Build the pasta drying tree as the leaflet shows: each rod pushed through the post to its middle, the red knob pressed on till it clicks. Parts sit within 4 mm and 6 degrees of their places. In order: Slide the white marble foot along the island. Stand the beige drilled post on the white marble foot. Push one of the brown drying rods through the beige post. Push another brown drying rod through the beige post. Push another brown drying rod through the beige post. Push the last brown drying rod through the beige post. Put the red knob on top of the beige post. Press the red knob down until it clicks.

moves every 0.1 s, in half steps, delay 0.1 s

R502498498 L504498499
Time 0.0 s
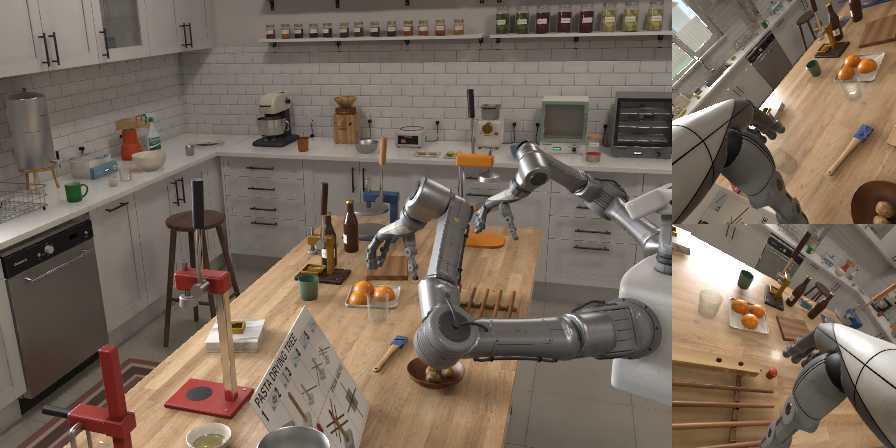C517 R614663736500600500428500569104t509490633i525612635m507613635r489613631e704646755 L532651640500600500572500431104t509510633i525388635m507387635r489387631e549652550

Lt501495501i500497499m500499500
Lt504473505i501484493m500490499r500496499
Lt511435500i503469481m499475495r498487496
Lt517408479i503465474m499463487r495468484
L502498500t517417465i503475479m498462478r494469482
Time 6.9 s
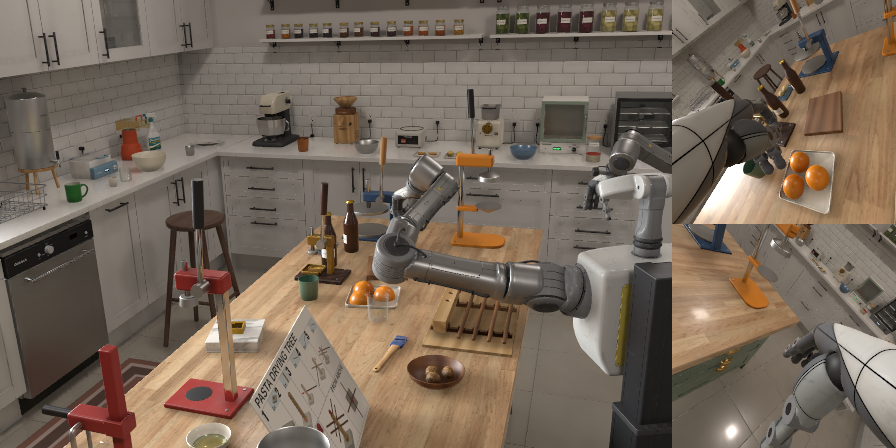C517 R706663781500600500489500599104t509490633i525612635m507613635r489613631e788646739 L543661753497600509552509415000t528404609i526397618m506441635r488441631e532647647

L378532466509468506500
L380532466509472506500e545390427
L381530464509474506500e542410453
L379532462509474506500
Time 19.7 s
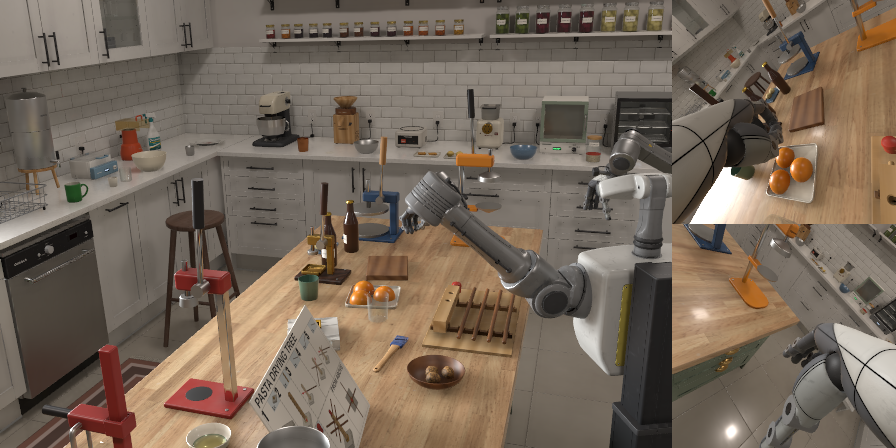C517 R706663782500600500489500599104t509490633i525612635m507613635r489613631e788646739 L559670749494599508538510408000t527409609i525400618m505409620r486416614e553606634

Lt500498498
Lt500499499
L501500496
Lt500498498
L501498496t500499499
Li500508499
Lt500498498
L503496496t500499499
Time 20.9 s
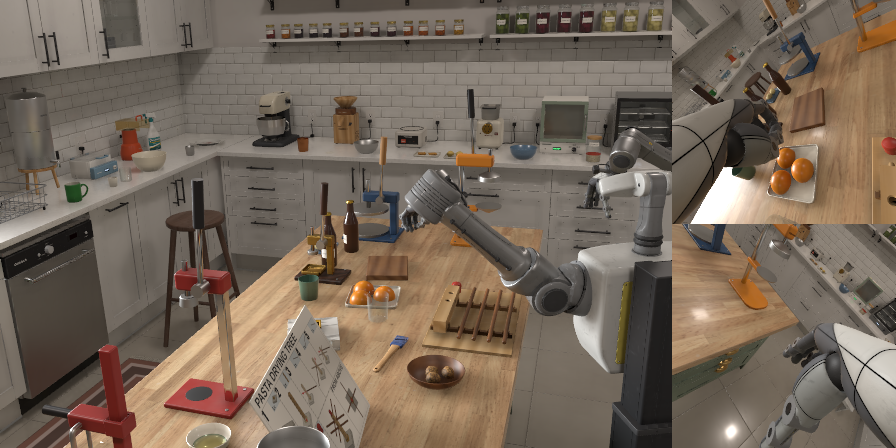C517 R706660782500600500489500599104t509490633i525612635m507613635r489613631e788643739 L559667749494599508538510408000t527410609i525400618m505409620r486416614e553603634

R501454496e498458502 L501452496e501456506
R502446498e498452502 L503444496e503452505
R502446498e498454502 L503444496e503452505
R502448498e498454502 L502448498e503452507
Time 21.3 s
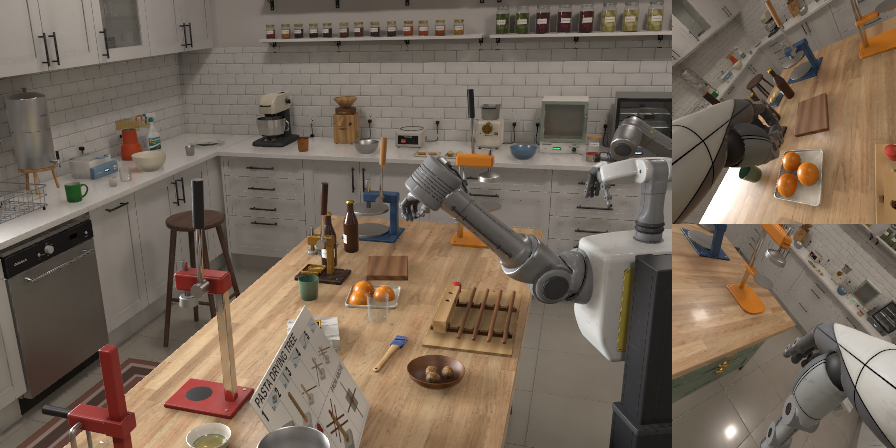C517 R706650782500600500489500599104t509490633i525612635m507613635r489613631e788633739 L559656749494599508538510408000t527410609i525400618m505409620r486416614e554594633

R502454498e498456502 L500454498e503454507
R502458498e500460502 L501458496e501456506
R503454496e498458502 L503452496e501454506
R501450496e498456502 L503450496e501452506
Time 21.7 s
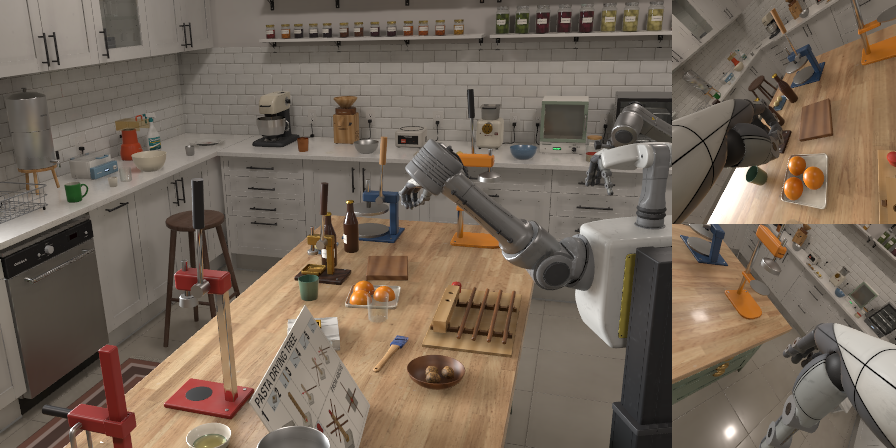C517 R706641782500600500489500599104t509490633i525612635m507613635r489613631e788624739 L559647749494599508538510408000t527410609i525400618m505409620r486416614e554585634

R503454496e498456502 L503454496e501454506
R502456498e498458502 L501456496e501456506
R502458498e498460502 L501456496e501456506
R500454498e498458502 L503454496e501454506
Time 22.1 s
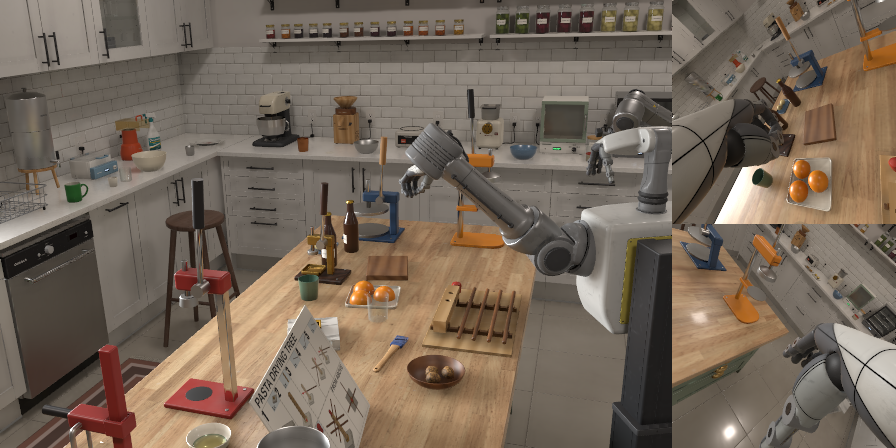C517 R706631782500600500489500599104t509490633i525612635m507613635r489613631e787615739 L559638749494599508538510408000t527410609i525400618m505409620r486416614e554575633

R503454496e498456502 L503452496e501454506
R503454496e500458502 L503454496e500454508
R503452496e498456502 L501452496e501454506
R502454498e498456502 L503454496e501454506
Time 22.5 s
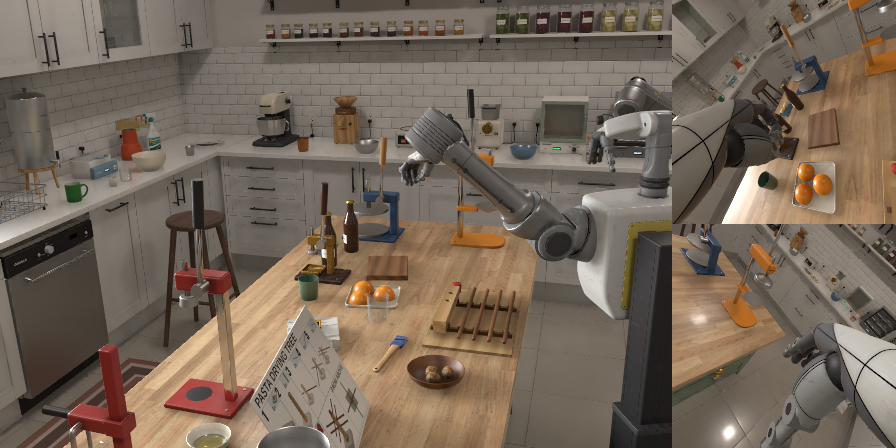C517 R706622781500600500489500599104t509490633i525612635m507613635r489613631e787605739 L559629749494599508538510408000t527410609i525400618m505409620r486416614e554566633

R502456498e498458502 L503454496e501454506
R502456498e498458502 L503454496e501454506
R503454496e498458502 L501454496e501454506
R503454496e498456502 L501454496e501454506
